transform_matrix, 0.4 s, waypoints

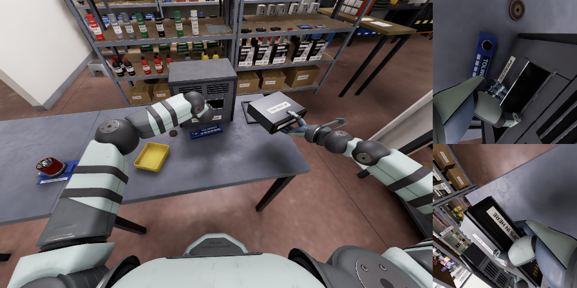R 561 -301 185, 85 44 29, 24 16 -96, 47, tips 13 25 103, 25 85 105, 4 85 105, -11 85 103. L 697 28 132, 100 -4 -3, 4 0 100, 45, tips 12 -11 104, 17 -69 105, 3 -68 105, -10 -70 102. Base. Camera 121 -6 569, 62 -2 -79, -4 -100 0
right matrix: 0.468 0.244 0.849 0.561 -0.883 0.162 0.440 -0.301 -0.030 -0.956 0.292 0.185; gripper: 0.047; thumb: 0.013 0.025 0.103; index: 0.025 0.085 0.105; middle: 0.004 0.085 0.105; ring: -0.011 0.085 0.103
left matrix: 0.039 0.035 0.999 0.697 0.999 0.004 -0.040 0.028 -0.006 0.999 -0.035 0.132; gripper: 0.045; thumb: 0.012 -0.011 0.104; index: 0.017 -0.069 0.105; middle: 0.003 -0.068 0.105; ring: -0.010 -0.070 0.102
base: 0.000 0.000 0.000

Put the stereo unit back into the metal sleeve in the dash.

right matrix: 0.453 0.254 0.854 0.566 -0.891 0.167 0.423 -0.289 -0.036 -0.953 0.302 0.184; gripper: 0.032; thumb: 0.017 0.057 0.086; index: 0.024 0.067 0.107; middle: 0.003 0.067 0.105; ring: -0.011 0.072 0.104
left matrix: 0.033 0.023 0.999 0.699 0.999 0.009 -0.033 0.031 -0.010 1.000 -0.023 0.132; gripper: 0.048; thumb: 0.012 -0.008 0.104; index: 0.017 -0.071 0.106; middle: 0.003 -0.070 0.105; ring: -0.010 -0.071 0.102
base: 0.001 0.000 -0.001
